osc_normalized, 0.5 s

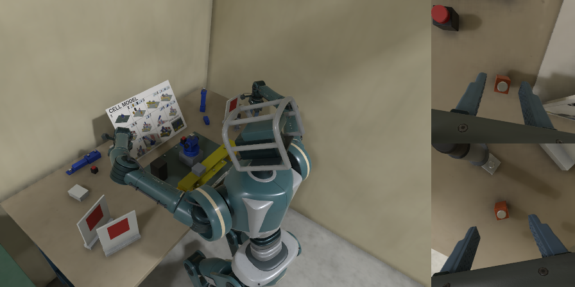R 549 -539 75, -1 -1 -100, 91 -41 0, 68. L 653 282 46, 27 10 -96, 34 -94 0, 46. Base. Camera -337 567 1029, 55 -51 -65, -62 -78 9

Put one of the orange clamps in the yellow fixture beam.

[0.000, 0.000, 0.000, 0.000, 0.000, 0.000, -0.24, -0.001, -0.001, -0.105, 0.000, 0.000, 0.000, 0.17, 0.000, 0.000, 0.000]
